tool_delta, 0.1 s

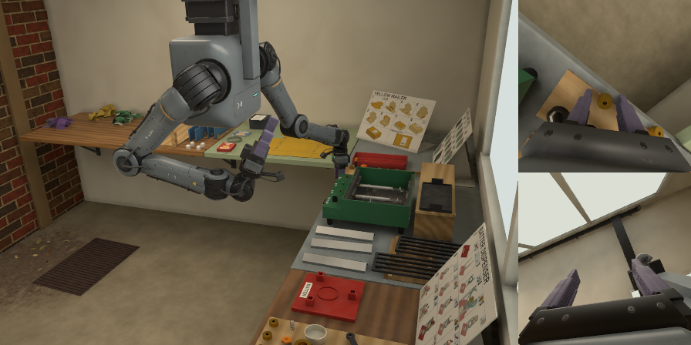R 13 389 1272, 43 -89 -14, 17 -7 98, 94. L 344 912 2120, 0 100 0, -17 0 99, 45. Base. Camera 932, -2 38 93, 100 5 0

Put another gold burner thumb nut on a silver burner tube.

L500500500500500500470
